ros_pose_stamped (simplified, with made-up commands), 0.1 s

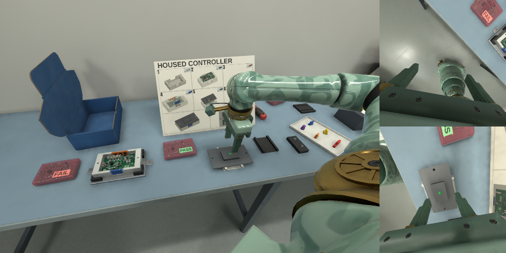R 368 -410 81, 0 -1 -100, 87 -49 0, 56. L 456 241 243, 0 0 -100, 0 -100 0, 110. Base. Head -39 41. Camera 158 -53 496, 58 -47 -66, -63 -78 0
right_pose: {position: {x: 0.3679, y: -0.4097, z: 0.0809}, orientation: {x: 0.862, y: 0.507, z: -0.002, w: 0.003}}
right_gripper: {position: 0.0565}
left_pose: {position: {x: 0.4557, y: 0.2414, z: 0.2426}, orientation: {x: 1.000, y: 0.000, z: 0.000, w: 0.000}}
left_gripper: {position: 0.1100}
base: {forward: 0.0000, left: 0.0000, turn_left: 0.000}
head: {pan: -0.681, tilt: 0.724}

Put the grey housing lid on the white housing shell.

right_pose: {position: {x: 0.3649, y: -0.4173, z: 0.0634}, orientation: {x: 0.861, y: 0.509, z: -0.002, w: 0.004}}
left_pose: {position: {x: 0.4561, y: 0.2416, z: 0.2423}, orientation: {x: 1.000, y: 0.000, z: 0.000, w: 0.000}}
base: {forward: 0.0000, left: 0.0001, turn_left: 0.000}
head: {pan: -0.680, tilt: 0.724}
